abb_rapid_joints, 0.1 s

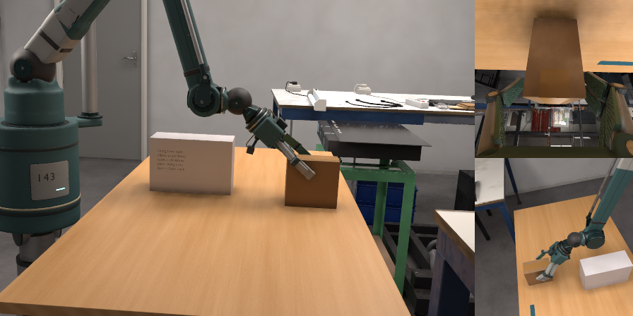R joints -42 41 162 4 42 -5, 681 602 114, 53 53 -66, -71 71 0, 138. Torso joints 192. Camera 1767 -654 507, -73 65 -22, 66 75 4
MoveAbsJ [-41.9,41.1,161.9,3.6,41.7,-4.8], vmax, fine, tool0;
g_MoveTo 137.8;
Set_torso [191.6];

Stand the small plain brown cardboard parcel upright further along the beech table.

MoveAbsJ [-42.0,42.1,161.8,3.6,42.6,-4.7], vmax, fine, tool0;
g_MoveTo 98.0;
